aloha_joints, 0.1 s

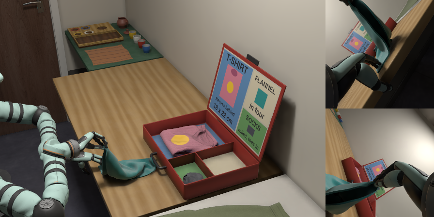R joints 77 74 -57 140 29 -79 88, 560 -134 956, 74 0 -67, 59 47 65, 0, tips 11 36 105, 18 41 105, 3 43 106. L joints 75 31 -71 114 35 -107 111, 541 -26 778, 43 0 -90, -87 26 -42, 62, tips 13 -3 105, 18 -79 105, 3 -77 105. Torso joints 123. Base. Camera 291 -1420 1882, 32 80 -51, 92 -38 -2
[1.306, 0.538, -1.246, 1.996, 0.611, -1.861, 1.933, 0.77, 0.013, -0.003, 0.105, 0.018, -0.079, 0.105, 0.003, -0.077, 0.105, 1.345, 1.289, -0.998, 2.437, 0.503, -1.374, 1.531, 0.00, 0.011, 0.036, 0.105, 0.018, 0.041, 0.105, 0.003, 0.043, 0.106, 0.123, 0.000, 0.000, 0.000]

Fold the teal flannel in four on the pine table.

[1.302, 0.536, -1.287, 2.010, 0.548, -1.883, 1.972, 0.52, 0.013, -0.014, 0.105, 0.018, -0.067, 0.105, 0.003, -0.065, 0.105, 1.332, 1.297, -1.000, 2.443, 0.490, -1.368, 1.534, 0.00, 0.018, 0.077, 0.079, 0.014, 0.014, 0.088, 0.005, 0.027, 0.097, 0.123, 0.000, 0.000, 0.000]
